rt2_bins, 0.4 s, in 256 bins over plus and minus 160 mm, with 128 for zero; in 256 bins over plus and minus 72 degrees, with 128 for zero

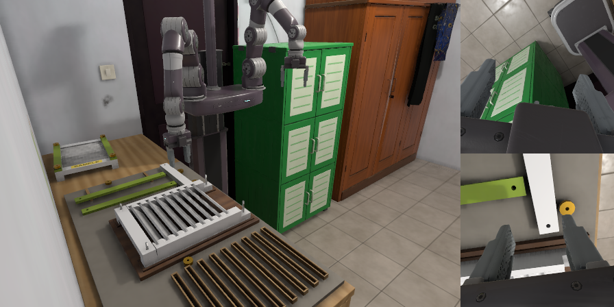R 311 -405 124, 0 0 -100, -2 100 0, 56. L 325 210 354, 0 0 -100, -71 -70 0, 94. Base. Camera 1262 -835 592, -75 53 -39, 59 81 -2

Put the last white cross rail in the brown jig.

0 127 128 128 128 128 128 103 127 128 128 128 128 128 0 75 136 128
